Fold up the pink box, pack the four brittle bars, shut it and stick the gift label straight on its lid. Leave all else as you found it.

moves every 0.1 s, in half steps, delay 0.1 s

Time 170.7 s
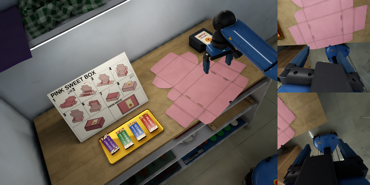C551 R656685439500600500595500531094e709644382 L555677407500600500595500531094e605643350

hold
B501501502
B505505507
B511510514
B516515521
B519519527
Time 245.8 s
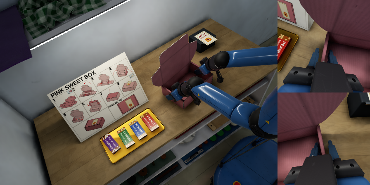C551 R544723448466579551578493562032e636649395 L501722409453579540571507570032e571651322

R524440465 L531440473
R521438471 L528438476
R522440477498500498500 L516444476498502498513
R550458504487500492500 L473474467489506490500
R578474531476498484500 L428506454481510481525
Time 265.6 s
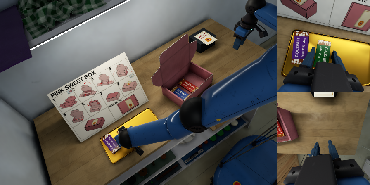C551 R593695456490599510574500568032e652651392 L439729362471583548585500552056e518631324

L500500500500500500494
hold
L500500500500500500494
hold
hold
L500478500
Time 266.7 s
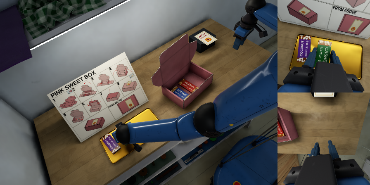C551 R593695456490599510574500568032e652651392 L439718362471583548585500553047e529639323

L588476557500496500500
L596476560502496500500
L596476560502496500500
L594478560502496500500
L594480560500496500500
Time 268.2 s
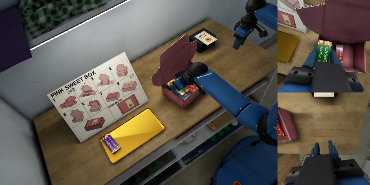C551 R593695456490599510574500568032e652651392 L511703412464583543577501563047e574652318

L572520582500496500500
L551516561502496500500
L522506526
hold
hold
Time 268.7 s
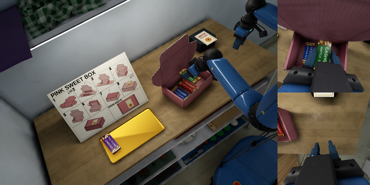C551 R593695456490599510574500568032e652651392 L526707429462582542575500566047e572651328

hold
hold
hold
L498500500
hold
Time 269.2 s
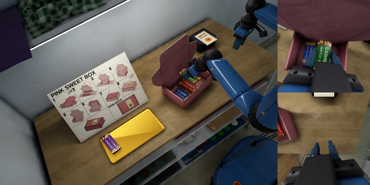C551 R593695456490599510574500568032e652651392 L526706429463582542575500566047e572651328

hold
L500504500
L500534500498500500500
L502564502
L502574502
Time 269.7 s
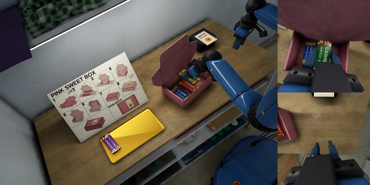C551 R593695456490599510574500568032e652651392 L526710429463583542575500566047e571651329

L500568500
L500552498500500498500
L500532498500500498515
L502514498500500500512
hold
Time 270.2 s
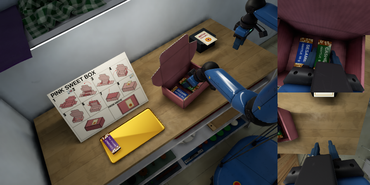C551 R593695456490599510574500568032e652651392 L525726429463583542575500566047e570650333

hold
hold
hold
hold
hold
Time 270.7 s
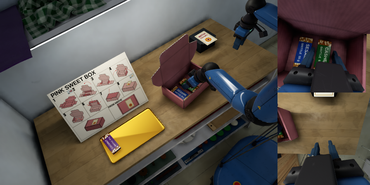C551 R593695456490599510574500568032e652651392 L526727429463583542575500566059e570650333

L498462500
L498424500
L500412500
L497418495
L471450463
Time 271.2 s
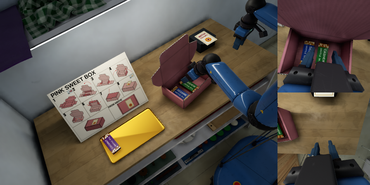C551 R593695456490599510574500568032e652651392 L525711429463583542575500566059e571650329

L444482430502500502500
L434498417504498503500
L433498414504498503500
L435498415
L434498417501498504500
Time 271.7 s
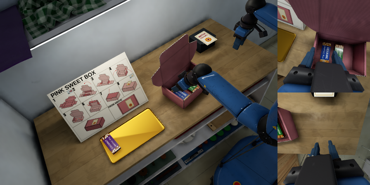C551 R593695456490599510574500568032e652651392 L510707409462582543575499567059e574652317

L434498417503498505500
L434498417
L434498417502498502500
L438498421501498504500
L463500452
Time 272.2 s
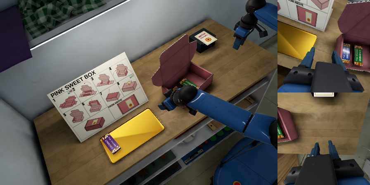C551 R593695456490599510574501568032e652651392 L492706386460580545574499567059e580651312

L488500484
hold
hold
hold
hold
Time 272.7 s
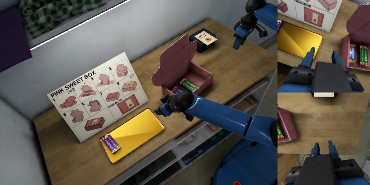C551 R593695456490599510574500568032e652651392 L489706382458579545574500567059e580651312

R500504500 L500504500
R500516500e500518500 L500516500e500518500
R500532500e500536500 L500532500e500536500
R500544500e500544500 L500544500e500544500
R500550500e500542500 L500550500e500542500
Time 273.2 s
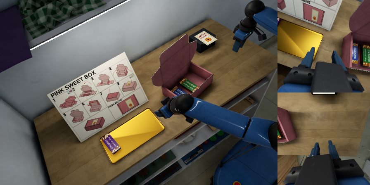C551 R593701456490599510574500568032e652655392 L489711382458579545574500568059e580655312

R500550500e500540498 L500550500e500540500
R500542500e500540500 L500542500e500540500
R500532500e500540502 L500532500e500540500
R500516500e498532502 L500516500e502532498
hold
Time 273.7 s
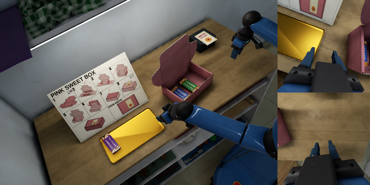C551 R593712456490599510574500568032e652667392 L489723382459579545574500568059e580667312

hold
hold
hold
L492500497
L456496481500500498500
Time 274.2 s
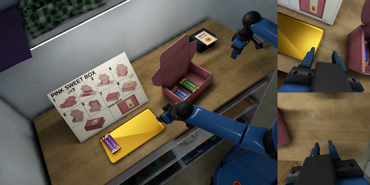C551 R593712456490599510574500568032e652669392 L489723382458579545574500568059e580669312

L416492466498502498500
L397490459496502497500
L395490459496502497503
L397490459496502497500
L399488458496500497500
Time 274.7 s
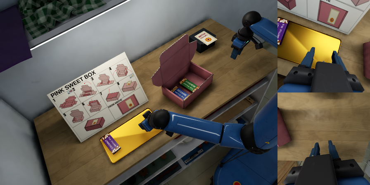C551 R593712456490599510574500568032e652669392 L465721372461581544575500566059e565668319

R502500498 L399486458496500497500
L399488460494502497500
R500500500 L399488460
L397488459496500497500
L397490457496500497500
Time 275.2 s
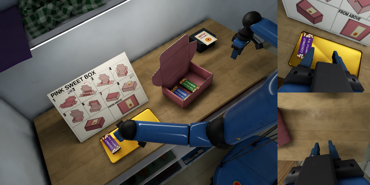C551 R593712456490599510574500568032e652669392 L436718360464583542576500565062e539661322

L407488461496502497500
L445492475
L483496493
L502500500
hold
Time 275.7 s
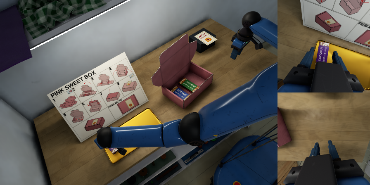C551 R593712456490599510574500568032e652669392 L420716354466585541577499564062e517648321

hold
hold
L497536506502500502500
L496568510503500505500
L499562506504500503500
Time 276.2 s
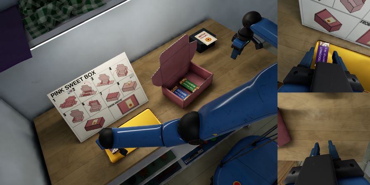C551 R593712456490599510574500568032e652669392 L420722355465584542577500564062e517647322

L500538500
L500518498
hold
hold
L502500500500500500494
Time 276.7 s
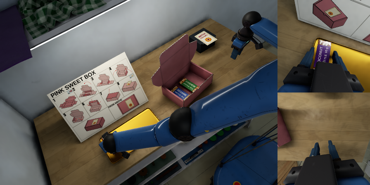C551 R593712456490599510574500568032e652669392 L420729355464583543577500564062e510640322

hold
hold
L500500500
L500500500500500500494
hold
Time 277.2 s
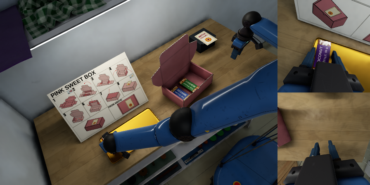C551 R593712456490599510574500568032e652669392 L420729355464583543577500564050e510641322

L500500500500500500494
hold
L500498500500500500494
hold
hold
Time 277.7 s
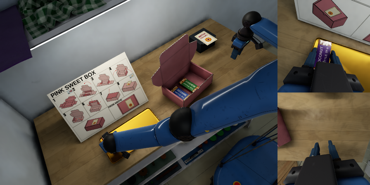C551 R593712456490599510574500568032e652669392 L420729355464583543577500564047e510641322

hold
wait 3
L502498500
hold
hold
hold
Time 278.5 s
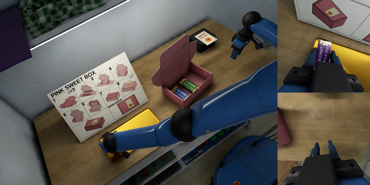C551 R593712456490599510574500568032e652669392 L420729355464583543577500564047e511641322

L500474500
L500448498
L502438498
L508440503
L539456520
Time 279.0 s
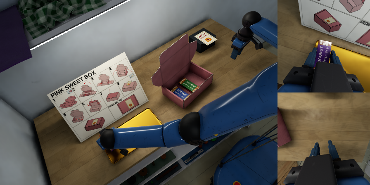C551 R593712456490599510574500568032e652669392 L420718355464583543576500564047e517647322

L573474538
L593482549
L599480554
L601480555
L601480555
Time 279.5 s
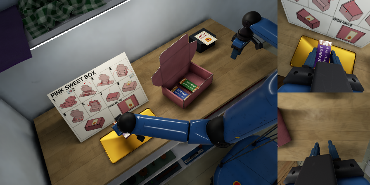C551 R593712456490599510574500568032e652669392 L442710367464583542576500565047e539661323

L601482555500498498500
L599482554
L599480554
L601480555
L600484559
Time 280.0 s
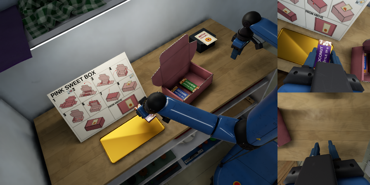C551 R593712456490599510574500568032e652669392 L470705381464583542575500566047e560667322

L598486560
L593492564500500500500
L590498571
L585506576502500500500
L580510580
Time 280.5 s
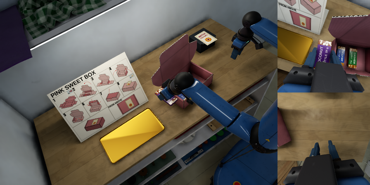C551 R593712456490599510574500568032e652669392 L496702400463583541575501566047e572669319

L576516583500500498500
L572520582500500498500
L548514554
L517504521
hold
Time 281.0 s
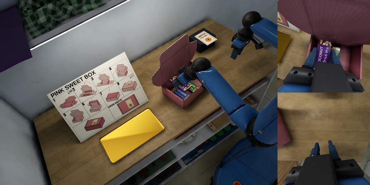C551 R593712456490599510574500568032e652669392 L513706418463583541575501566047e571668323

hold
hold
hold
hold
L500500500
hold
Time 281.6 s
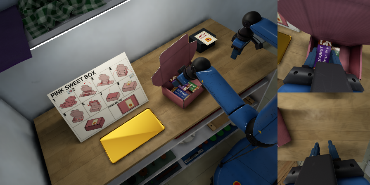C551 R593712456490599510574500568032e652669392 L513706418463583542575500566047e571668324

hold
L501534496
L503570494
L503578496
L502568498
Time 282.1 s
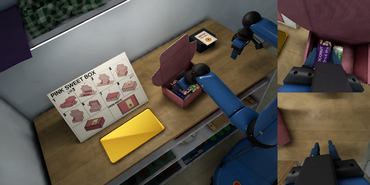C551 R593712456490599510574500568032e652669392 L513717418463583541575500566047e572668323

L500550500
L500532500502500500514
L500514498500500500512
hold
hold
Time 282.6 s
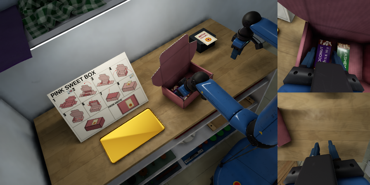C551 R593712456490599510574500568032e652669392 L513727417463583542575500566061e572668323

hold
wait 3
L500462500
L500424502
L502412500
L503416496
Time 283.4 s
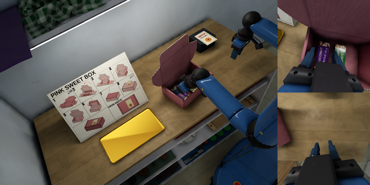C551 R593712456490599510574500568032e652669392 L513718418463583542575500566059e572668322

L510436477491498492500
L517458456484496485500
L518466448480498483500
L518468450480498483500
L513480470487498490500
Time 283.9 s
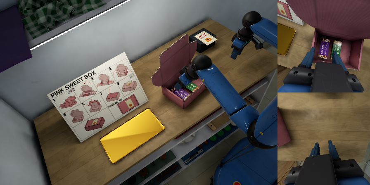C551 R593712456490599510574500568032e652669392 L516702410470590533574500567059e572668322

hold
L500502498
hold
hold
hold
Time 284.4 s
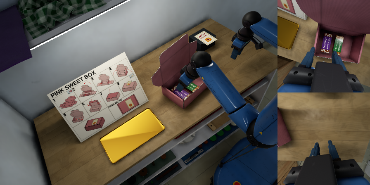C551 R593712456490599510574500568032e652669392 L518700406474593528573500568059e571668323

R500494500 L500494500
R500482500e500482500 L500480500e498482502
R500466500e500464500 L500464500e500464502
R500456500e500456500 L500456500e500456502
R500456498e500458500 L502458498e500458502
R500464498e500460500 L502466498e500460500
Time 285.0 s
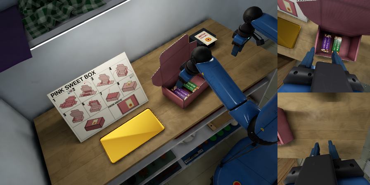C551 R593706456490599510574500568032e652662392 L518693406474593528573500568059e571662323

R500482500e500476500 L500482500e500476500
hold
R500498500
hold
hold
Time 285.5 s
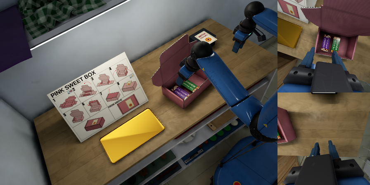C551 R593701456490599510574500568032e652657392 L518688406474593528573500568059e571657323

hold
B503503499
B510511497
B518520495
B522525494
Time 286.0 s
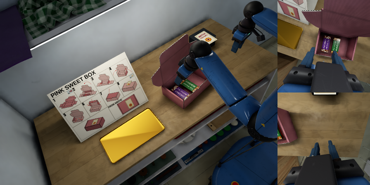C551 R591700456490599510574501567032e649657392 L515687406473592528574501567059e568657323

B521523495
B514515496
hold
hold
L520488499500500502500
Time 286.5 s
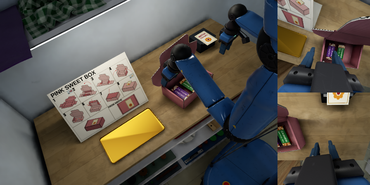C551 R578701456492599510575500566032e637657391 L501689408475593528575500566059e555657324

hold
hold
hold
hold
hold
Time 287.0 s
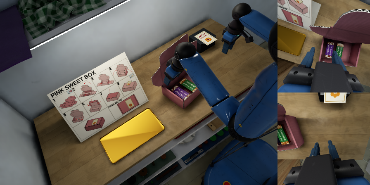C551 R580701456491599510575500566032e638657391 L504688408475593528575500566059e556657324

L508496499
hold
R495496503501492504500 L494496497502508500494
R476490512505472509500 L471496493506528503500
R463484518506456515500 L453496490508544503488
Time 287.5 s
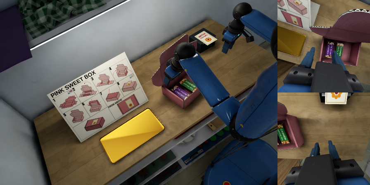C551 R579700457487599510571502570032e638657391 L503687408476592531579500562059e556657324

R458482520505450517500 L449494490510550504500
R460482520507450517500 L453490490509552506492
R465482519507450517500 L459490489509550506500
R467482519505450519500 L463492490509550506494
R465482517505450519500 L464494494509552506500
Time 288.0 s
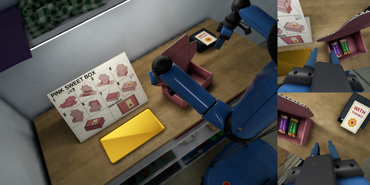C551 R568695462468594505530505595032e634657396 L490685404492588547598500519036e552656324

R463482516507450517500 L466496499509550506495
R463482514507450517500 L471498503509550506500
R464482512505450517500 L477498506510550504500
R466482513505450517500 L480498509510550504500
R467482515507450519500 L484498510509550506500
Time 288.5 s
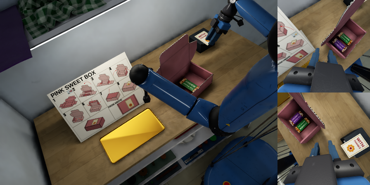C551 R558690467453588490481500598032e629655405 L482685405513583554595504470031e541654330

R466482513507450519500 L486498512509552506500
R466480511507450517500 L486500512509550506500
R464480512507450517500 L484500512509550506500
R470484509506458515500 L487500508508542503500
R485492506503478509500 L493498505504522503500
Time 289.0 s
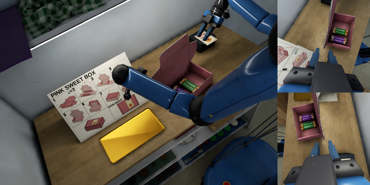C551 R548685470447580471439487578032e622650418 L478685408535579550570513430031e526648337

R498498500500494502500
R502498498
hold
hold
hold
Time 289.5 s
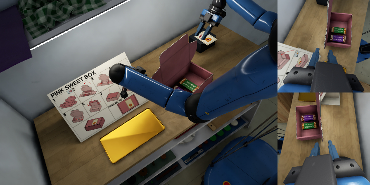C551 R547685470447579468434486574032e620648422 L478684409537579549566515426031e523647339

R498502498 L496502499
R498502498
L500500500
hold
hold
